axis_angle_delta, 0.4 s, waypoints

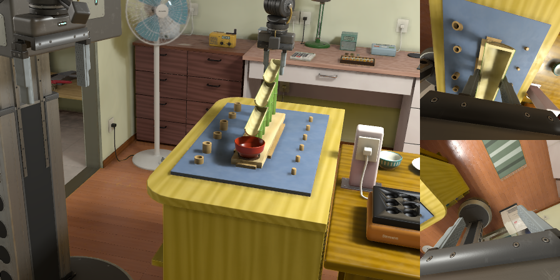R 452 -359 367, 0 0 -100, 0 -100 0, 110. L 401 592 190, 0 0 -100, 96 28 0, 40. Base. Camera 1111 -947 629, -48 79 -38, 85 53 3

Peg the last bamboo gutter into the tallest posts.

right position: 0.1 0.2 0.1; rotation: -0.92 0.40 0.00 0.1
left position: 0.1 -0.1 0.0; rotation: -0.44 0.90 0.01 0.5; gripper: 5.2
base: 0.0 0.0 0.0
